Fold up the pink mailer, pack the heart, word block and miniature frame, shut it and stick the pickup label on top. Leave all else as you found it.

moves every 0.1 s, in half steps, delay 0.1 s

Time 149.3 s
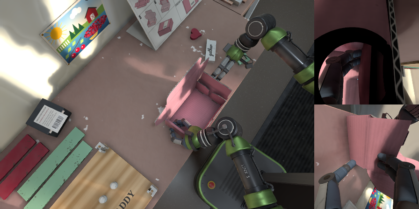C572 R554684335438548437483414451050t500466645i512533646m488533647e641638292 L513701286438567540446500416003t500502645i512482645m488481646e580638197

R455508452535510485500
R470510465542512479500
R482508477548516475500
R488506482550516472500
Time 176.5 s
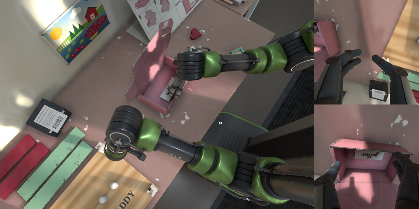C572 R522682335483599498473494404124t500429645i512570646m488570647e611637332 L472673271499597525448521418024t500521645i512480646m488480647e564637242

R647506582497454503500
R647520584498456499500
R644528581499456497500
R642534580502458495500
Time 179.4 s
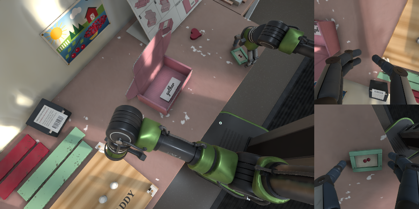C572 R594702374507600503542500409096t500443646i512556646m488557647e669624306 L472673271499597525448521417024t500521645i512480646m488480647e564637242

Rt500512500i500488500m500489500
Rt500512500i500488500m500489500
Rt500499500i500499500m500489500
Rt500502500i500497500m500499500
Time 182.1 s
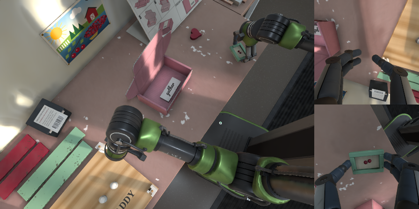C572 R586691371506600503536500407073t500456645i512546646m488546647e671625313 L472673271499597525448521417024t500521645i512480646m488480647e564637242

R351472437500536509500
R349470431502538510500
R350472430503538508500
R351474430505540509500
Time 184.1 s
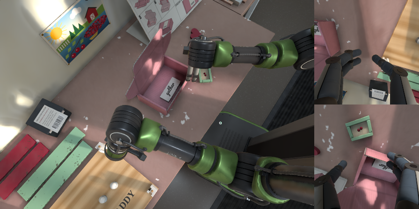C572 R535682348498600505491504401098t500442646i512557647m488557647e621638335 L472673271499597525448521417024t500521645i512480646m488480647e564637242

R595558518493476497500m500501500
R578564512495480498500
R551562509496486498500
R531554505
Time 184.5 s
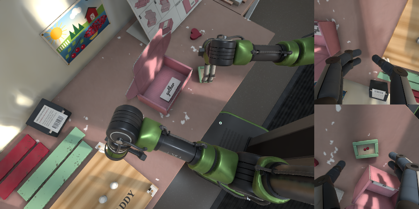C572 R549690351500600501504501400102t500440645i512559647m488559647e639638336 L472673271499597525448521417024t500521645i512480646m488480647e564637242

R516538503
R509522500
hold
hold
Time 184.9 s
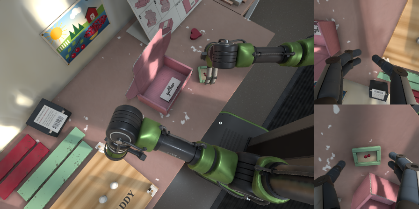C572 R552696351500600500506500400102t500440645i512559647m488559647e643637336 L472673271499597525448521417024t500521645i512480646m488480647e564637242

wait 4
R503500499
hold
hold
hold
R503516499t500504500i500497500m500496500
R503532499t500505500i500496500
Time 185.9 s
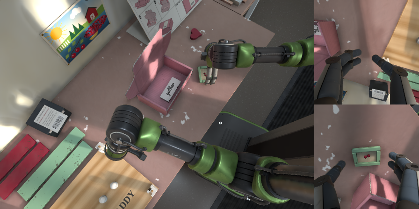C572 R552696351500600500506500400102t500440645i512559647m488559647e643637336 L472673271499597525448521417024t500521645i512480646m488480647e564637242

R503544499t500505500i500496500m500495500
R503546499500498500500t500505500i500496500m500495500
R504534500t500505500i500496500m500495500
R503520499t500505500i500496500m500495500
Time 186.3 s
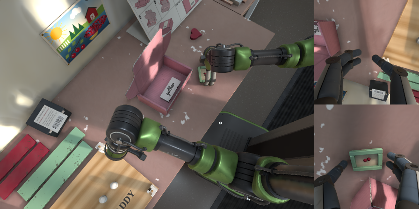C572 R552702351500600500507500400091t500446645i512555647m488553647e642637336 L472673271499597525448521417024t500521645i512480646m488480647e564637242

Rt500505500i500496500m500495500
Rt500505500i500495500m500495500
Rt500505500m500495500
Rt500505500i500495500m500495500
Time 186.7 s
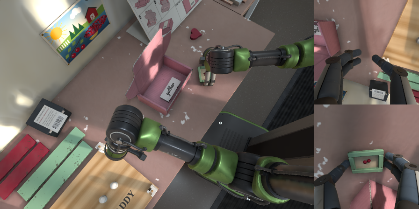C572 R552704351500600500507500400081t500452645i512550647m488548647e642637336 L472673271499597525448521417024t500521645i512480646m488480647e564637242

Rt500505500i500495500m500495500
Rt500501500i500495500m500499500
Rt500501500i500499500
R504500500t500507500i500496500m500495500
R504490500t500514499i500491500m500490500
R504476500t500518498i500488499m500487499
R503450499i500487499m500486499
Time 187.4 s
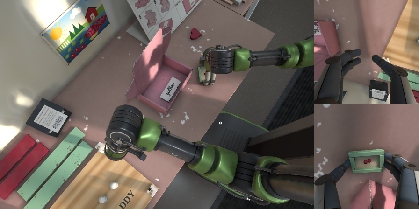C572 R552703351500600500507500400075t500455645i512547647m488547647e642637336 L472673271499597525448521417024t500521645i512480646m488480647e564637242

R503432499i500486499m500485499
R503442499t500516498
R503466499
hold
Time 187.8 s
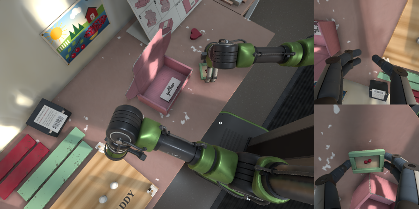C572 R552694351500600500507500400073t500456645i512546647m488546646e643637336 L472673271499597525448521417024t500521645i512480646m488480647e564637242

hold
hold
hold
R478466486498510504500
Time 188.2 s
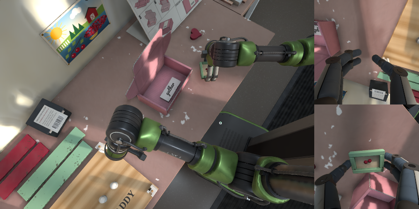C572 R552693351500600500507500400073t500456645i512547647m488546646e643637336 L472673271499597525448521417024t500521645i512480646m488480647e564637242

R453434473499520506500
R422420464499528508500
R405430463499530508500
R387454464499532508500
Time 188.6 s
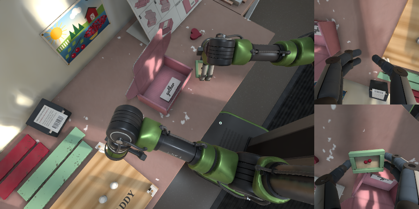C572 R543683347497600500496500400073t500456645i512547647m488546646e636638336 L472673271499597525448521417024t500521645i512480646m488480647e564637242

R375478467499532508500
R369504471499534506500
R369524475500536504500
R375546480501538503500
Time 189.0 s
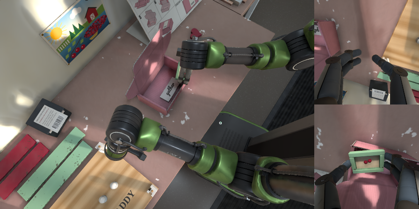C572 R523680342493600500478499402073t500456645i512547647m488546646e614637334 L472673271499597525448521417024t500521645i512480646m488480647e564637242

R386564485502538501500
R410580487502540501500
R435586489500538500500
R464580493500528500500
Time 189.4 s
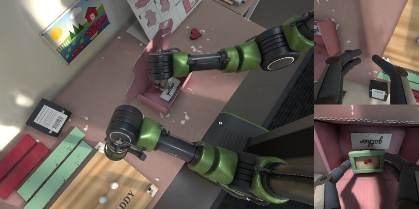C572 R504691339494600503457500410073t500456645i512547647m488546646e592631331 L472673271499597525448521417024t500521645i512480646m488480647e564637242

R484566497
R496548498
R502532501
R504518500
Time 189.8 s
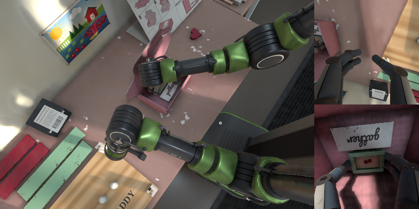C572 R500701338494600504449500414073t500456645i512547647m488546646e582626330 L472673271499597525448521417024t500521645i512480646m488480647e564637242

hold
hold
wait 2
Rt500512499i500490500m500489500
Rt500504500i500496500m500496500
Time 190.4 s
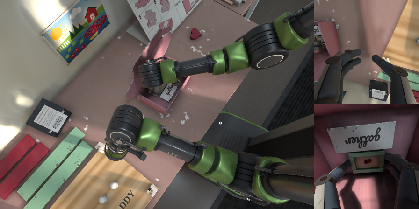C572 R500703338494600503449500414073t500456645i512546646m488546646e582626330 L472673271499597525448521417024t500521645i512480646m488480647e564637242

Rt500499500i500501500m500501500
Rt500498500i500502500m500502500
Rt500497500i500504500m500504500
Rt500496500i500505500m500504500
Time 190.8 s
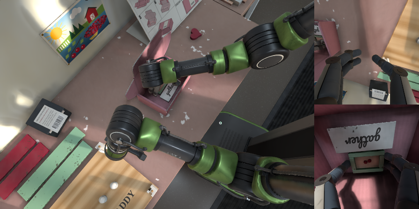C572 R500703338494600503449500414077t500454645i512548646m488548647e582626330 L472673271499597525448521417024t500521645i512480646m488480647e564637242

Rt500491500i500508500m500506500
Rt500493500i500509500m500503500
Rt500496500
Ri500505500
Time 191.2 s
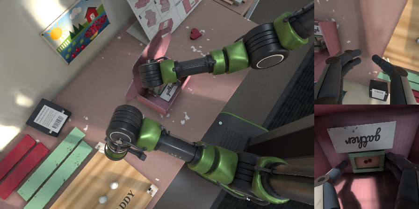C572 R500703338494600503449500414091t500446645i512555646m488553647e582626330 L472673271499597525448521417024t500521645i512480646m488480647e564637242

R504498502
R504492502
R504482502i500501500
R507458499i500496500
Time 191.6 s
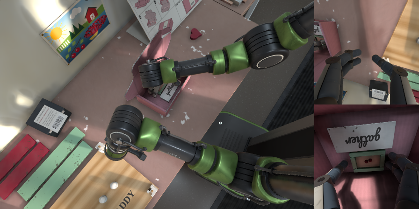C572 R500702338494600503449500414092t500446645i512558646m488553647e582626330 L472673271499597525448521417024t500521645i512480646m488480647e564637242

R509434500i500495500
R508410512505490504500
R510396533508480508500
R527404564508474508500
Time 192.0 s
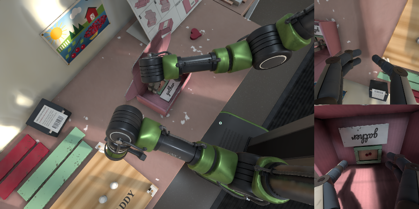C572 R500691339493600504451500413090t500446645i512554646m488553647e585627330 L472673271499597525448521417024t500521645i512480646m488480647e564637242

R550424596507472505500i500499500
R571456621504476502500
R585482635501478498500
R592506639500482496500
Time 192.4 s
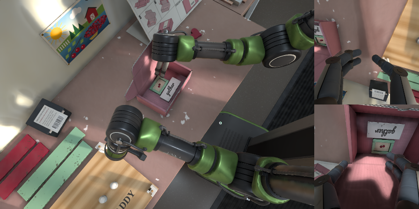C572 R507680354489599505464501407090t500446645i512553646m488553647e596632334 L472673271499597525448521417024t500521645i512480646m488480647e564637242

R593522637498484495500
R594534635497486492500
R594542633497488492500
R593550631497490492500
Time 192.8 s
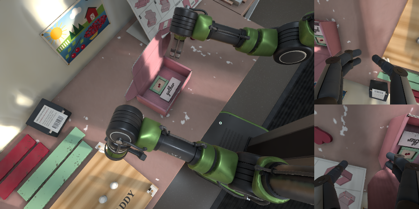C572 R522683376492600502473500404090t500446645i512553646m488553647e608636339 L472673271499597525448521417024t500521645i512480646m488480647e564637242

R592554628498490490500
R592558628498490490500
R589558620498490490500
R565544585
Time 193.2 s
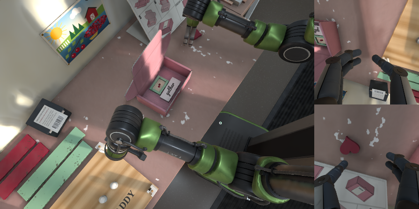C572 R536691397497600500479499402090t500446645i512553646m488553647e616637341 L472673271499597525448521417024t500521645i512480646m488480647e564637242

R538524547
R516510518
R507504505503500499500
hold
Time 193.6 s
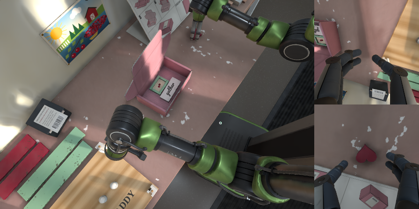C572 R543695405499600499481499402090t500446645i512553646m488553647e617637342 L472673272499597525448521417024t500521645i512480646m488480647e564637242

hold
hold
R502516501t500506500i500494500m500495500
R502532501
